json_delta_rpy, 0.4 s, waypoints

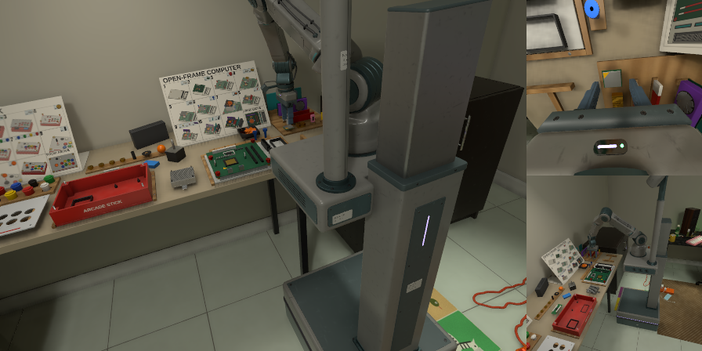R 545 11 59, 0 0 -100, 100 -3 0, 54. Base. Camera -582 492 544, 81 -25 -52, -35 -93 -11

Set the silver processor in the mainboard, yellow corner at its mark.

{"arm": {"position": {"x": -4.2, "y": -1.2, "z": -23.7}, "rotation": {"roll": 0.0, "pitch": -0.1, "yaw": -0.1}}}
